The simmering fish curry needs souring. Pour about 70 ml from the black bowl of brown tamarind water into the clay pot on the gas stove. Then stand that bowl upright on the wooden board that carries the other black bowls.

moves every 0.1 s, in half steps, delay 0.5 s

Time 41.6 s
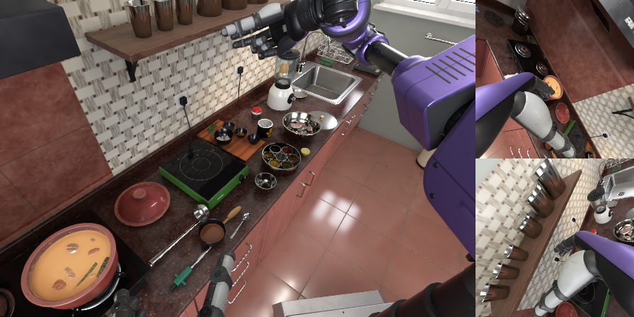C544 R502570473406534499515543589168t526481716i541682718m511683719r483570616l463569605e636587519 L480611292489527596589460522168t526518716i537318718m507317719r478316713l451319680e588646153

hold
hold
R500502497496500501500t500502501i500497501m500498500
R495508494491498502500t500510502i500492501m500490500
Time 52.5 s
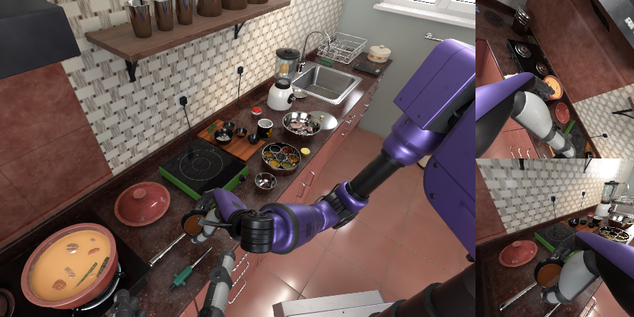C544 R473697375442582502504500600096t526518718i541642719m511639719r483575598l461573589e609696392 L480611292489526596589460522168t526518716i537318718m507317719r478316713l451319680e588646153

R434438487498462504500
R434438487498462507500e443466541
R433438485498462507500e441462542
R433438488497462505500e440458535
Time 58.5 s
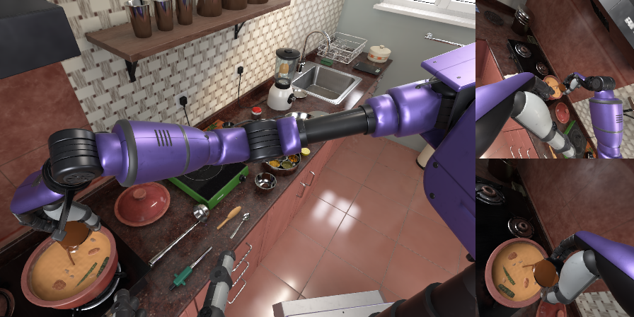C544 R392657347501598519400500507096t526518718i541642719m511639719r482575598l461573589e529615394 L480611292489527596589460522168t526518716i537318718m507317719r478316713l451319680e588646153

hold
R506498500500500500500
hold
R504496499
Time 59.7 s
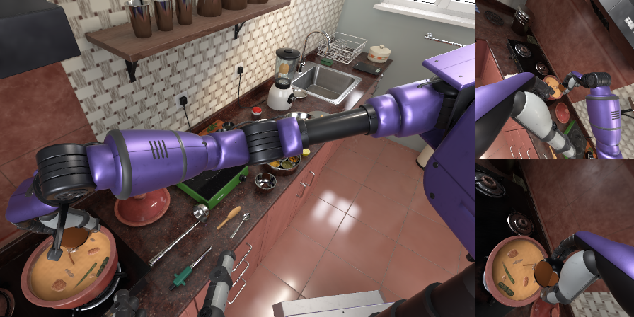C544 R392657346502596526400500506096t526518718i541642719m511639719r482575598l461573589e528612390 L480611292489527596589460522168t526518716i537318718m507317719r478316713l451319680e588646153

R504496502499500501500
R504496504494500500500
R504498507489500499500e497482494
R505498512483500502500
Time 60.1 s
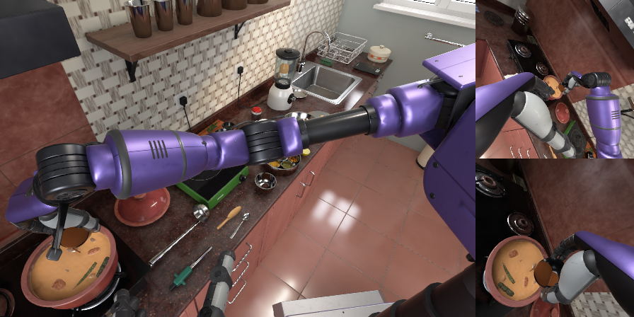C544 R392657346502596526400500506096t526518718i541642719m511639719r482575598l461573589e528612390 L480611292489527596589460522168t526518716i537318718m507317719r478316713l451319680e588646153

R503498516477500502500
R503498519472500501500
R503498521466500501500
R503500521463500501500
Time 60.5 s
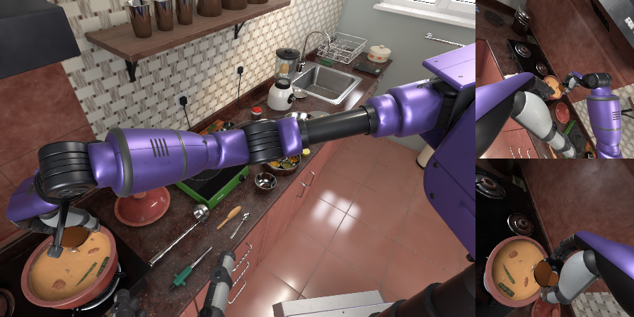C544 R392657346501597524400500506096t526518718i541642719m511639719r482575598l461573589e528613391 L480611292489526596589460522168t526518716i537318718m507317719r478316713l451319680e588646153

R503500521460502501500
R505500520459502502500
R506502522460502501500
R511502525460504501500
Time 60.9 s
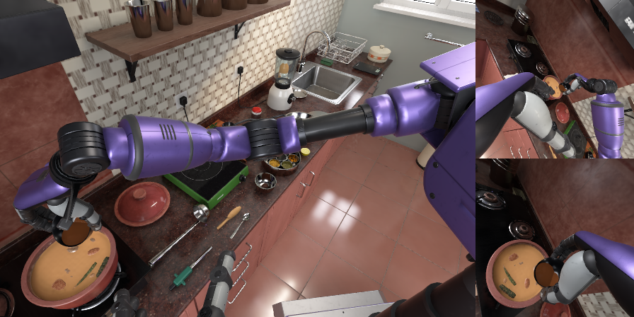C544 R392657348499600503400499506096t526518718i541642719m511639719r482575598l461573589e531620403 L480611292489527596589460522168t526518716i537318718m507317719r478316713l451319680e588646153

R517502531462506502500
R532500544463508504500
R546498561466512504500
R560498573474516501500
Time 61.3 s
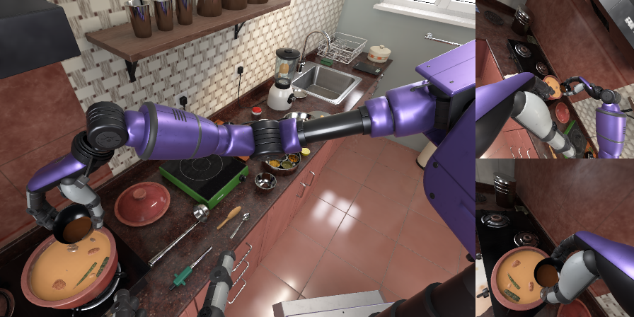C544 R393658351498597474400499506096t526518718i541642719m511639719r482575598l461573589e536630413 L480611292489527596589460522168t526518716i537318718m507317719r478316713l451319680e588646153

R569502580482516498500e554548551
R572510583489516497500
R573518585495516494500
R573524582499514493500
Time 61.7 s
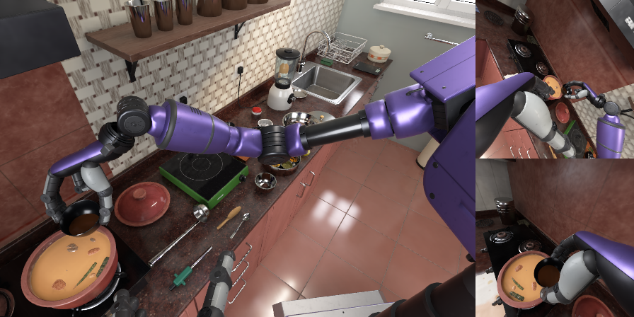C544 R397657356493587452401498511096t526518718i541642719m511639719r482575598l461573589e544641420 L480611292489527596589459522168t526518716i537318718m507317719r478316713l451319680e588646153

R572526580499514493500
R573528582500514492500
R575528581500514492500
R573526582502514493500
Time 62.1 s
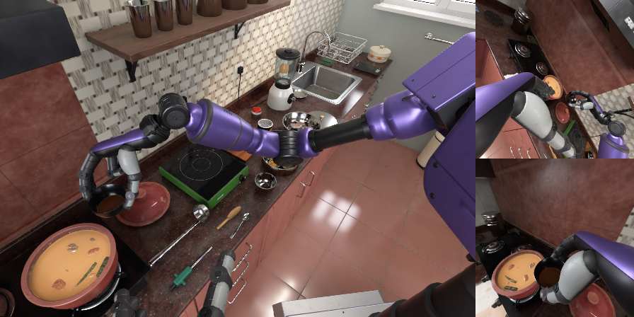C544 R411658373481581444404496527096t526518718i541642719m511639719r482575598l461573589e561657435 L480611292489526596589459521168t526518716i537318718m507317719r478316713l451319680e588646153

R575528581502514493500
R575528581502514493500
R574528579500514494500
R573528582500516494500
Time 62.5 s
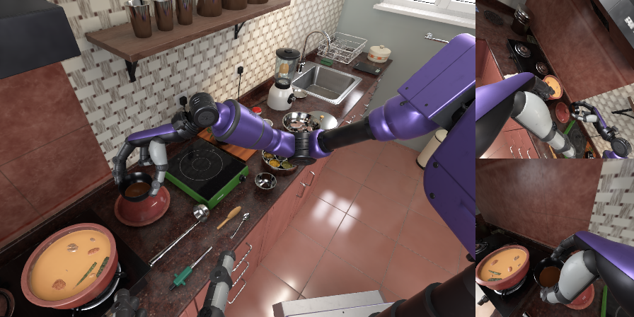C544 R428663394472580447410497543096t526518718i541642719m511639719r482575598l461573589e583670448 L480611292489526596589459521168t526518716i537318718m507317719r478316713l451319680e588646153

R573528582502516493500
R575526581502516493500
R574526579500518494500
R574528579500518494500e553506514
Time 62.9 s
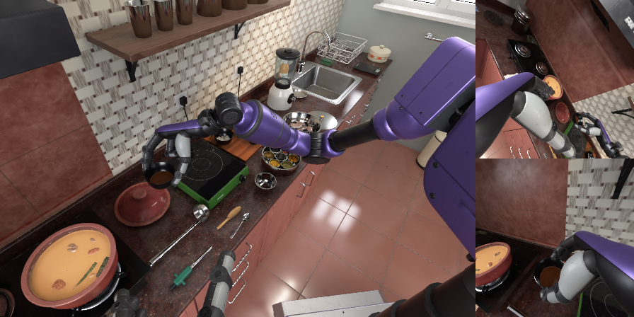C544 R444669412465580451416498555096t526518718i541642719m511639719r482575598l461573589e602676456 L480611292489526596589459521168t526518716i537318718m507317719r478316713l451319680e588646153

R574528579503518495500e553502514
R573526582503518495500
R575526581500518494500
R575528581500518494500
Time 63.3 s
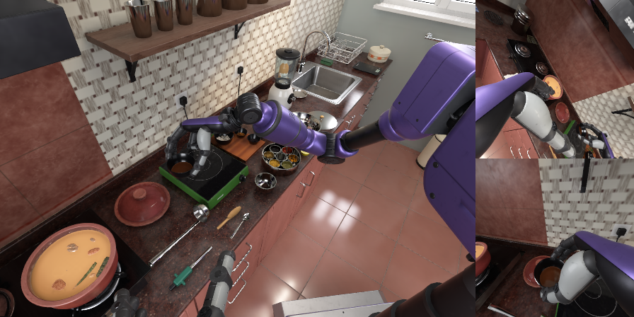C544 R459675430459580456425498566096t526518718i541642719m511639719r482575598l461573589e622680460 L480611292489527596589459521168t526518716i537318718m507317719r478316713l451319680e588646153

R574528579502520496500
R574528579502520496500
R573528582502520496500e543502494
R574528579500520497500e540502494
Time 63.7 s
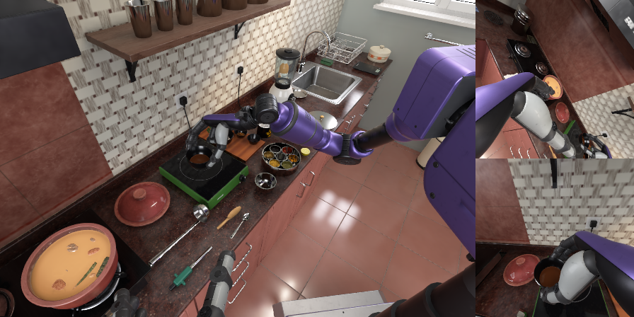C544 R475680448454580462435499576096t526518718i541642719m511639719r482575598l461573589e641682461 L480611292489526596589459521168t526518716i537318718m507317719r478316713l451319680e588646153

R575528581500520497500
R575528581502520496500
R573526582502522496500
R572526578502522496500e525502483
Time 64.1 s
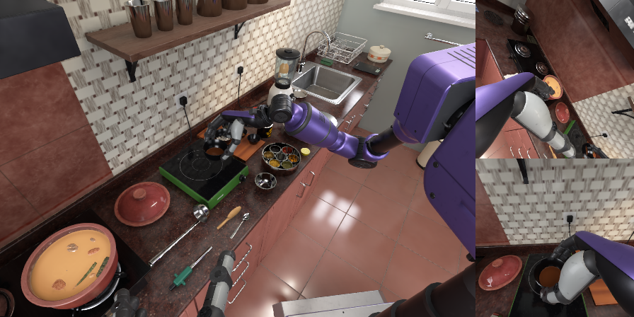C544 R488685464449580468446499584096t526518718i541642719m511639719r482575598l461573589e654684459 L480611292489526596589460521168t526518716i537318718m507317719r478316713l451319680e588646153

R570526575501520499500
R561524568501518499500
R555526558502516496500
R540524542502512496500
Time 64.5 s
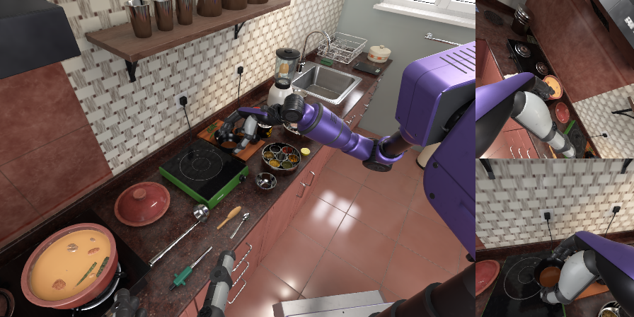C544 R503691482446580475458500591096t526518718i541642719m511639719r482575598l461573589e670684455 L480611292489526596589460522168t526518716i537318718m507317719r478316713l451319680e588646153

R527522530501510499500
R516518518
R510512508
R505506503
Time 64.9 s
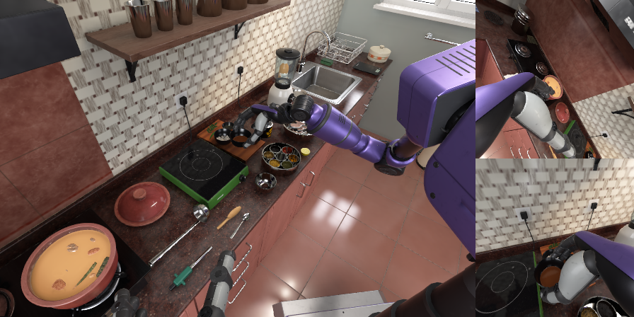C544 R518697499443580483471500596096t526518718i541642719m511639719r482575598l461573589e683684449 L480611292489527596589460522168t526518716i537318718m507317719r478316713l451319680e588646153

R504502502501502499500
hold
hold
hold
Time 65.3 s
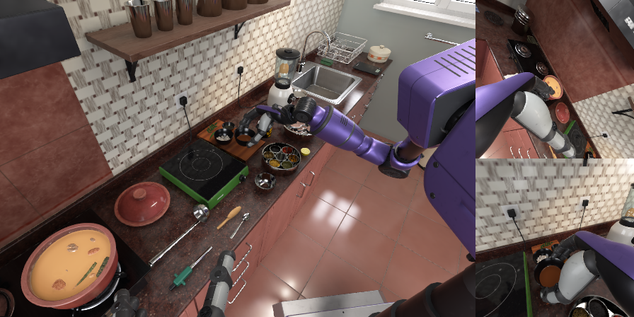C544 R522700504443580485475500597096t526518718i541642719m511639719r482575598l461573589e686684446 L480611292489527596589460522168t526518716i537318718m507317719r478316713l451319680e588646153

hold
R501500499
hold
hold
